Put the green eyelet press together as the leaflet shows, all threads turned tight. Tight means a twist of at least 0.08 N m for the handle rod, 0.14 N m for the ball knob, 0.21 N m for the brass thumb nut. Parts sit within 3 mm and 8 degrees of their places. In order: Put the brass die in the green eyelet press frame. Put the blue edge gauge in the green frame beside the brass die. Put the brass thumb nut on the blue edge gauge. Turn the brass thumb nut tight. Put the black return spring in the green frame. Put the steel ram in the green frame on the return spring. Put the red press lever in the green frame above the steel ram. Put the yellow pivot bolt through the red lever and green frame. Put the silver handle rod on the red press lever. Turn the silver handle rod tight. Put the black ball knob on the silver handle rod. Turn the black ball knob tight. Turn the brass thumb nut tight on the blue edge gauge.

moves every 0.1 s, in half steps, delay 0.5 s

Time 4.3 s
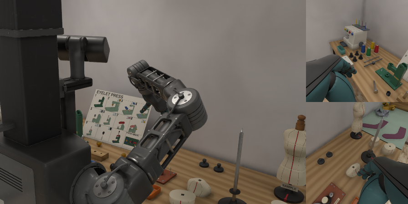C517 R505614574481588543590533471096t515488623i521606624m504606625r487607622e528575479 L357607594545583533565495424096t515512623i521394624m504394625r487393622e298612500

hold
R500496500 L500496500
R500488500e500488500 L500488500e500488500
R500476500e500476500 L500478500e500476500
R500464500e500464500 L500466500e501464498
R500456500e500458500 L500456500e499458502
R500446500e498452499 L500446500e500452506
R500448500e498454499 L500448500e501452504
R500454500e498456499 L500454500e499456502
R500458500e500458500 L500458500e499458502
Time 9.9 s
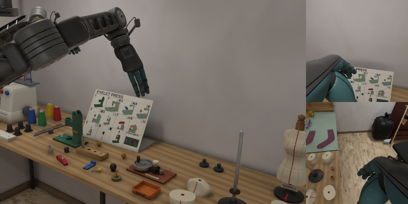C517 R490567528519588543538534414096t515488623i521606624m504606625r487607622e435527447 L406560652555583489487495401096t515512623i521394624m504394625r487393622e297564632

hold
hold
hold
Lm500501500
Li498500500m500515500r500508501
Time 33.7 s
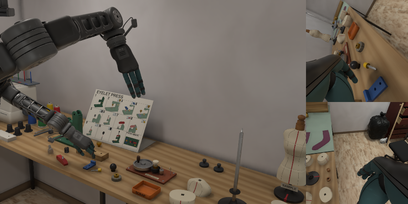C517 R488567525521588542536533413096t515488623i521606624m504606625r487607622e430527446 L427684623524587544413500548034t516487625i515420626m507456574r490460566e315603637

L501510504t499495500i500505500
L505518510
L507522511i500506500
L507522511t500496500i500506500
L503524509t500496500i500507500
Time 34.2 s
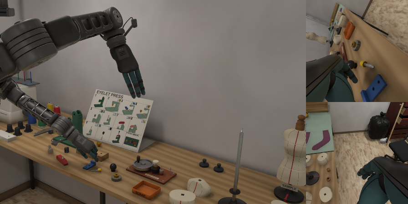C517 R488567525521588542536533413096t515488623i521606624m504606625r487607622e430527446 L429688624525586544414500550034t516487625i515420626m507456574r490460566e320604639

L504520508t500496500i500507500
L503512503t500496500i500507500
Lt500495500i500507500
Lt500495500i500507500
Lt501495500i501508500
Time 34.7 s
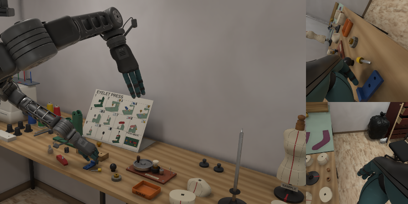C517 R488567525521588542536533413096t515488623i521606624m504606625r487607622e430527446 L430694627525586544414500550023t515481625i515428626m507456574r490460566e322607638

Lt501498500i501504499
Lt501492498i502510497m500500499r500500499
Lt501485496i502515494m500500497r500500497
L498500499t501483496i502516495
L498488499t501489498i501510497m500500497r500500497
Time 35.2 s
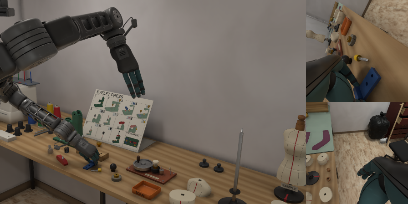C517 R488567525521588542536533413096t515488623i521606624m504606625r487607622e430527446 L430695627525586544414500550015t514476625i515436626m507456574r490460566e322608638

L500474500t501491498i501508498m500500497r500500497
L501468503m500500497
L502472501m500500497r500500497
L500482500m500500497r500499497
hold
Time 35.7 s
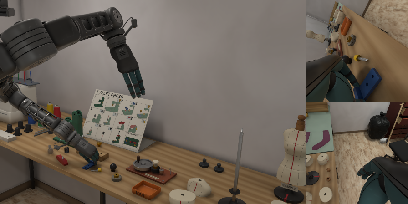C517 R488567525521588542536533413096t515488623i521606624m504606625r487607622e430527446 L430695627525586544414500550013t514476625i515438626m507456571r490460563e322608638

Lm500500497r500499498
hold
L498500499502498501500
L493492502499486502500m500499499r500499499
L489486503496472505500
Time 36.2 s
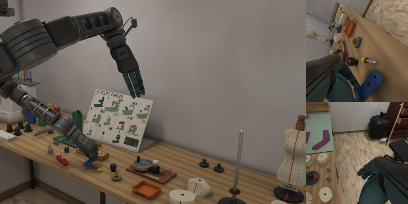C517 R488567525521588542536533413096t515488623i521606624m504606625r487607622e430527446 L430689627525586544414500550014t515476624i515437626m507456567r490459559e322604640

L484488505493456510500e485532474
L483494507492446512500
L481498507490438512500
L482500505491436508500
L482498505494436506500t501490498
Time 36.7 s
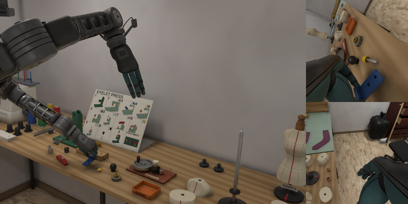C517 R488567525521588542536533413096t515488623i521606624m504606625r487607622e430527446 L429688628521587545410499544014t515476624i515437626m507455564r490458557e320605639

L483498507496436505500t501491498m500500499
L482500509497436501500t502489498i502510497r500499499e514558444
L483500507501436498500t502488497i502512496e516552444
L480500508504436495500t501489498i501510497e516548442
L479500508504436493500t501488497i502511496e518546443
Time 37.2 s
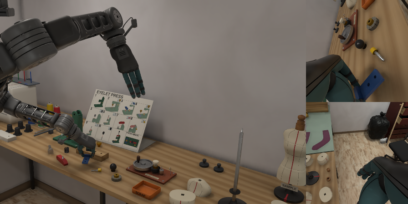C517 R488567525521588542536533413096t515488623i521606624m504606625r487607622e430527446 L423687629491591541400492495014t515476624i515437626m507455564r490458557e317618629

L477504507507436492500t501489498i502510497e518542443
L477508507507442492500t501488497i502512496
L483520507506458494500t501486497i502513496
L488530505506476496500t500488497i501512496
L493522502503490499500t501491498i501508498
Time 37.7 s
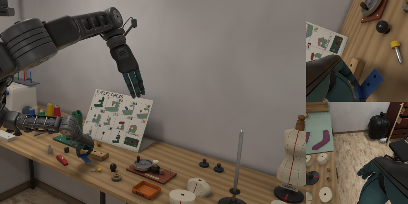C517 R488567525521588542536533413096t515488623i521606624m504606625r487607622e430527446 L417687631471592527424495436014t515476624i515438626m507455563r490457556e321635610

L497508501
hold
Lr500500501
L500502500
L500508500
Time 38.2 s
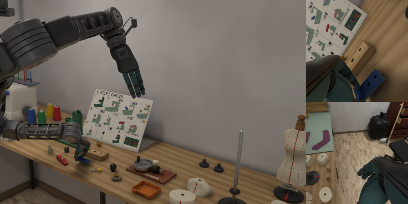C517 R488567525521588542536533413096t515488623i521606624m504606625r487607622e430527446 L412691632468592521448502414014t515476624i515438625m507455563r490457556e324641601

L497516501499502497500
L497518501
L497514501498500499500
L502508501
hold
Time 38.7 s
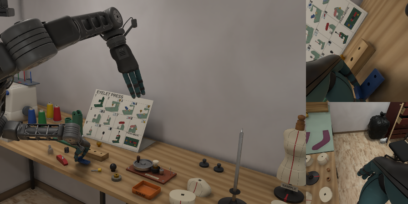C517 R488567525521588542536533413096t515488623i521606624m504606625r487607622e430528446 L412692632467592521448502414014t515476624i515437626m507455563r490457557e324641601

L500502500t501490498i501510497
Lt502487497i502512496r500500499
Lt501490498i501510497
Lt501497499i501503499r500500499
L500500500t500501500i500499500r500500501
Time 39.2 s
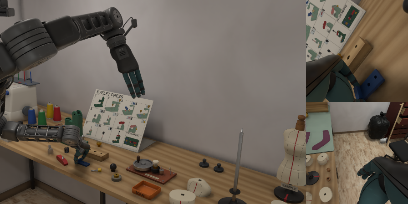C517 R488567525521588542536533413096t515488623i521606624m504606625r487607622e430527446 L412695632468593521448501415014t515476624i515437626m507455563r490457557e323641600

Lt500503500i500496500r500500501
L501498498t500505500i500494500
L503484497t501515500i500481500m500502503r500502504
L507466492494502498500t501512500m499500506r500502506
L505456483475504492500t501505500i500489500m499500506r500503507
L502454473454508485500t500499500i500498500m500500506r500501505
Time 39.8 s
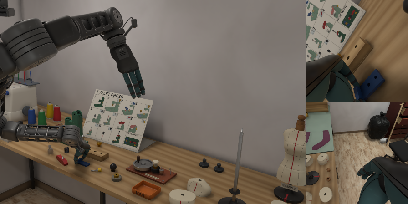C517 R488567525521588542536533413096t515488623i521606624m504606625r487607622e430528446 L412695632468593520448501415016t514477624i515437625m507455563r490457556e323641600

L497460470443512474500m500501505r500501503e456484492
L492466472444510465500m500501504r500500502
L483472493449504454500t500499500m500500503
L479480512454498446500
L471494531467488439500e417460452
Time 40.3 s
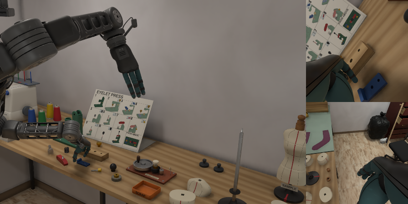C517 R488567525521588542536533413096t515488623i521606624m504606625r487607622e430528446 L413690630471595514447496415037t515489624i515418626m506455568r490459562e323640600

L464508541478480438500e415450458
L463520543488470439500e426448464
L468528540496466446500e450464459
L484536522500476466500e484490465
L503536505500490485500e506510481
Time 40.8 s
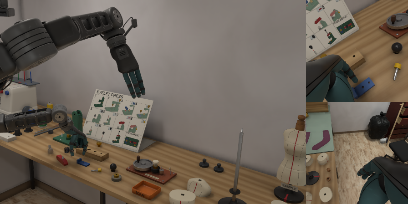C517 R488567525521588542536533413096t515488623i521606624m504606625r487607622e430528446 L412681624504595469436479426034t515487624i515419626m506456574r490460566e307635594

L511522499e510512495
Le503506497
L499502497
hold
hold
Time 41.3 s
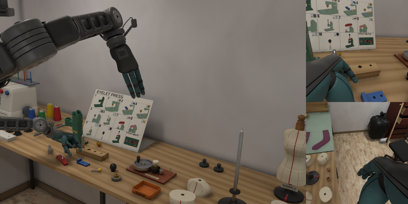C517 R487567525521588542536533413096t515488623i521606624m504606625r487607622e430527446 L406686634553578467448499414034t515487624i515419626m506456574r490460566e292626585

hold
L504510499500502500500t500495500i500505500
L511520497
L514524496501502498500i500505500
L513522494501502498500t500496500i500506500
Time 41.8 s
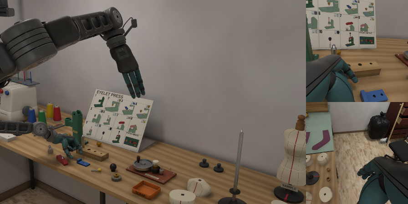C517 R488567525521588542536533413096t515488623i521606624m504606625r487607622e430528446 L407689634554577468449500414034t515487624i515419626m506456574r490460566e294627584

L509522492500502500500t500496500i500506500
L508518494i500506500
L507510498t500496500i500506500
L503504499t500496500i500506500
Lt500496500i500507500
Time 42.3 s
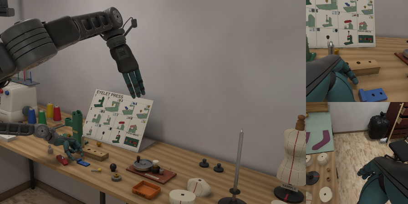C517 R488567525521588542536533413096t515488623i521606624m504606625r487607622e430528446 L409692633554577467448500414027t515483624i515424626m506456574r490460566e295628585

Lt499496500i500507500
Lt499495500
Lt500496499i501506498
Lt501489497i502511496m500500497r500500498
L500498500t502483495i503517494r500500497
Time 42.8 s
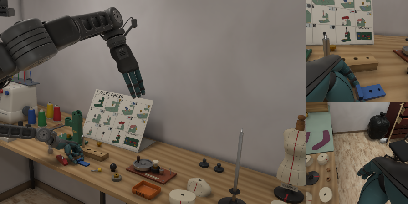C517 R488567525521588542536533413096t515488623i521606624m504606625r487607622e430528446 L411695632554577467447500415018t515477624i515433626m506456574r490460566e297630585

L500488500t501482495m500500497
L500474500t501481495i502517494m500500497r500500497
L500468500t501482495m500500497r500500497
L499470502m500500497
L499482502m500500497r500499497
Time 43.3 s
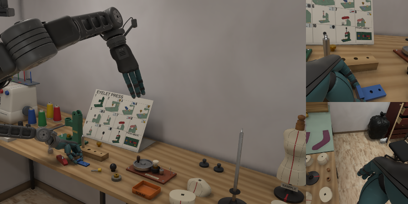C517 R488567525521588542536533413096t515488623i521606624m504606625r487607622e430528446 L411695632554577467447500415014t515476625i516437626m506456574r490460565e297630585

L500494500
Lm500500497r500499497
hold
Lt502482495m500500497r500499498
hold
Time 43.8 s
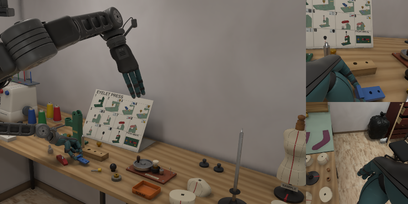C517 R488567525521588542536533413096t515488623i521606624m504606625r487607622e430528446 L411690632554577467448500415013t515475624i515437625m507456569r490460561e296629584

L494494504499498502500
L481482515497492503500m500499498r500499499
L457474530493480508500
L428470546486466517500
L414472559483452520500
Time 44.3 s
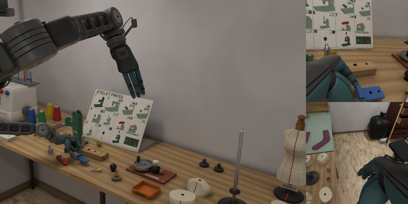C517 R488567525521588542536533413096t515488623i521606624m504606625r487607622e430528446 L411689632554577467448500415013t515475624i515437625m507456565r490458557e296629584

L410474566486444519500e502504448
L417478568491438516500e496496473
L424482572496436513500e494494500
L436486576501436509500e508506502
L445492581507436504500e523520501
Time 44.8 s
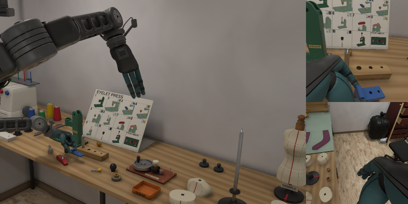C517 R488567525521588542536533413096t515488623i521606624m504606625r487607622e430528446 L400684640553580471464490407013t515475624i515437625m507455562r490457556e294629578

L454498584511436499500e534528507
L461502588515436499500e534528524
L464504593518438495500e532524538
L466504600524440491500e531520548
L466506600526446490500e526514557
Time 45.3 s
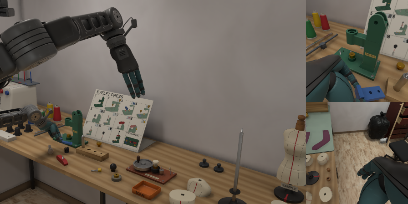C517 R488567525521588542536533413096t515488623i521606624m504606625r487607622e430527446 L378679662553584501526485405013t515475624i515437625m507455562r490457556e295630571

L467510597526452490500e520504569
L475518578520464492500e512496567
L485530546511480497500e504490552
L495530517504492499500e501492530
L497518503e498496512
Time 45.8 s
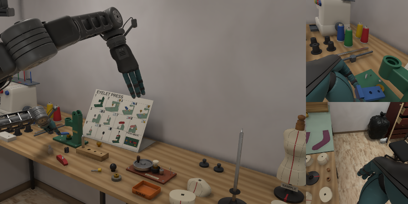C517 R488567525521588542536533413096t515488623i521606624m504606625r487607622e430527446 L369679685548578540568495427013t515475624i515437625m507455562r490457556e302635578

hold
hold
hold
L500502500
L502506501t503483495
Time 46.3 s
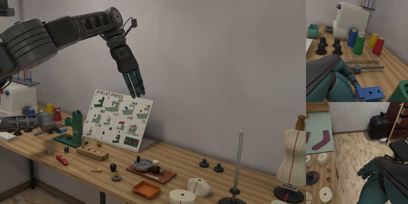C517 R488567525521588542536533413096t515488623i521606624m504606625r487607622e430527446 L364684700540570559582500443013t515475624i515437625m507455562r490457556e304634592

L502510501
L500512500
L500510500
L500508500
hold
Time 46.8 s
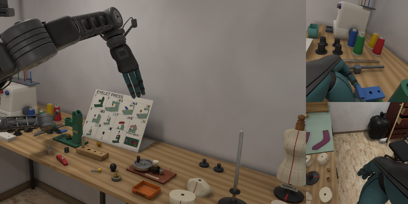C517 R488567525521588542536533413096t515488623i521606624m504606625r487607622e430528446 L364685700540570559582500443013t515475624i515437625m507455562r490457556e304634592

hold
hold
L500490500
L502482501
hold
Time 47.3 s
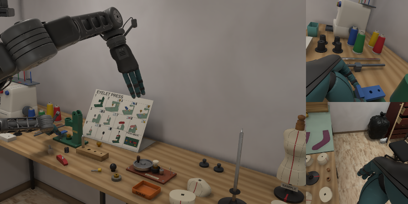C517 R488567525521588542536533413096t515488623i521606624m504606625r487607622e430528446 L364687700540570558582500443013t516475624i515437625m507455562r490457556e305635592

L500494500
hold
hold
L500502500503502503500t501482496
L500504500504504508500
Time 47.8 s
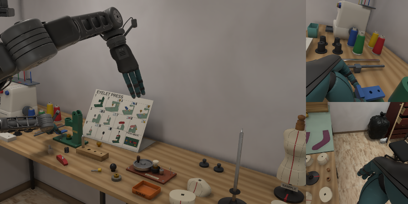C517 R488567525521588542536533413096t515488623i521606624m504606625r487607622e430528446 L364685700540570558582500443013t516475624i515437625m507455562r490457556e305634592

L499508497503504505500
L498510499
L500510500
L502508501
hold
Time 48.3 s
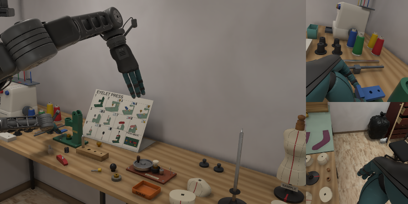C517 R488567525521588542536533413096t515488623i521606624m504606625r487607622e430528446 L364685700540570559582502443013t516475624i515437625m507455562r490457556e305634592

hold
L498500499
hold
L500502500
L500506500e498496506
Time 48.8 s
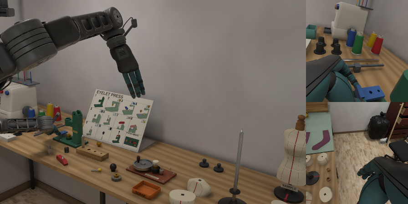C517 R488567525521588542536533413096t515488623i521606624m504606625r487607622e430528446 L364687700540570559581503442013t516475624i515437625m507455562r490457556e305635592

L500512500499500497500
L499516502
L500516500
L500514500
L500510500
hold
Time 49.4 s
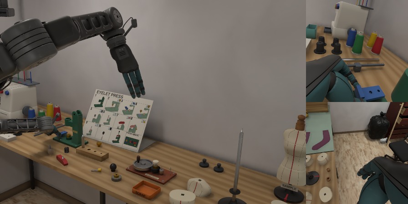C517 R488567525521588542536533413096t515488623i521606624m504606625r487607622e430528446 L364688699540570559581503442013t516475624i515437625m507455562r490457556e305635592

L500502500t500482495
hold
hold
Lt500491498i501509498
L500500500t501500500i500501500
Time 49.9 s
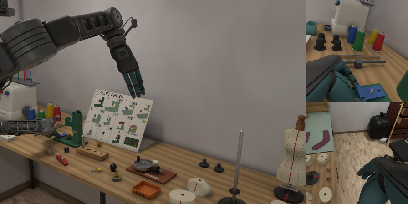C517 R488567525521588542536533413096t515488623i521606624m504606625r487607622e430527446 L364692700540570559581502442013t516475624i515437625m507455562r490457556e306635592

Lt500502500i500498500
L501498498t500504500i500496500
L496486486t500510500i500487500m500500502r500501502
L489476467t499510500i500487500m500503504r500502506
L485476434t499504500i500492500m500501508r500502508e465486453
L487480410m500502508r500502506e460484435
L488484414m499500506r500501505e468484437
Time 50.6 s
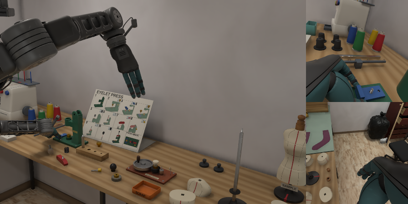C517 R488567525521588542536533413096t515488623i521606624m504606625r487607622e430528446 L364691700540570559581502442017t516477624i515435626m507455562r490457556e306635592

L489488448498500499500m499500504e479488460
L498492518t500499500m500499503e500498513
L507496576e518508556
L510496587e524508564
L506498561e516504547
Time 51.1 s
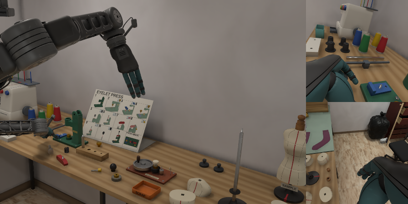C517 R488567525521588542536533413096t515488623i521606624m504606625r487607622e430527446 L361686685540571558581502441028t515484624i515423626m507457571r490460563e300633583

L500502527e509500524
L499500508
hold
hold
hold
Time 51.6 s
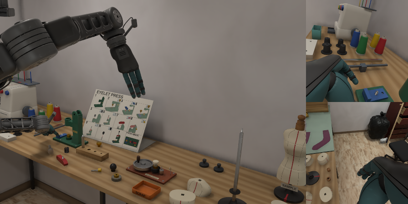C517 R488567525521588542536534413096t515488623i521606624m504606625r487607622e430528446 L361685694540571558581502442028t515483624i515424626m507456574r490460566e300632586

Lt500503500i501496500m499500504
Lt500512501i503486501m499498521
Lt500522500i504478500m498478542
Lt500525498i506479499m500445545
Lt500519498i506484498m500446530
Li505491498m502458510
Lm501481500
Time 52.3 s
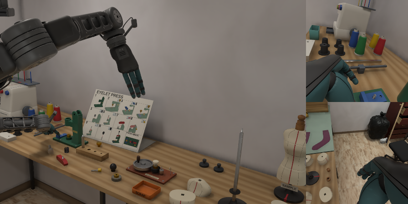C517 R488567525521588542536533413096t515488623i521606624m504606625r487607622e430527446 L361685696540571558581502442030t515484625i516422626m506456577r490460566e301632589

hold
hold
L496486486499500502500t500496501i500502501m500502500
L491470470497502503500t500483501i500512501m500512500
L488448446492504504500
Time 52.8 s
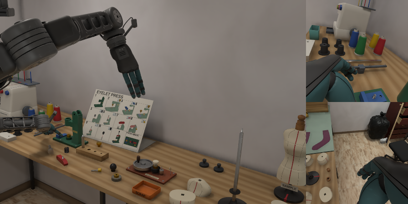C517 R488567525521588542536533413096t515488623i521606624m504606625r487607622e430527446 L361685696540571558581502442096t515512623i523395625m505402626r490460566e301632589

L496432427490506505500t500487500i500512500m500512500e453466470
L522426419487506506500t500489500i500510500m500512500e466472483
L553432420485506508500i500512500m500512500e491492501
L585450433482508509500t500493500i500501500m500501500e520510536
L607468446482508509500t500489500i500502500m500501500r500500499e546524567
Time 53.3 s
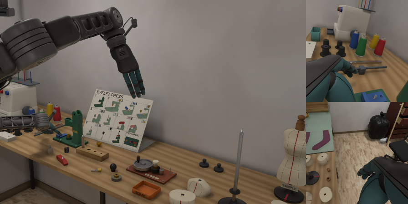C517 R488567525521588542536533413096t515488623i521606624m504606625r487607622e430527446 L361682693540572557581502441094t515507624i524398625m506397625r490460566e299631587

L622484461482508509500t500499500i500501500m500502500r500500501e575538581
L629492470482508509500t501494499i499507499m500507499r500500499e597544577
L630498474482510511500t500505500i500503500m500504500r500500501e612542571
L627500478482510509500i500502500e618534565
L624510493482508509500e620524557
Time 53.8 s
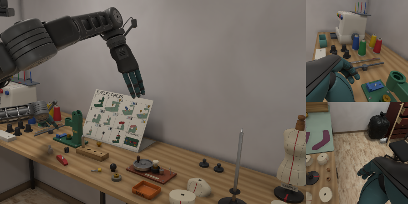C517 R488567525521588542536533413096t515488623i521606624m504606625r487607622e430527446 L369666673538580546577500437057t515488624i524416626m506415625r490460566e294627586

L617522514482508509500t500502500e619514549
L594540549485508508500e600500542
L566558576486508506500e578492538
L541564580489506507500e559490532
L529562566492504504500e548490522
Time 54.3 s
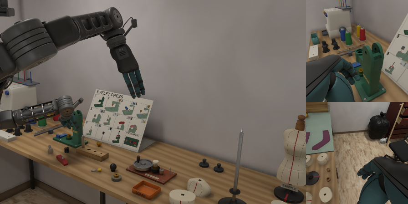C517 R488567525521588542536533413096t515488623i521606624m504606625r487607622e430528446 L402664664533589530573496432052t515486624i524418625m506418625r490460566e319637605

L518554542496502501500
L510546520
L503528505
L500510500
hold
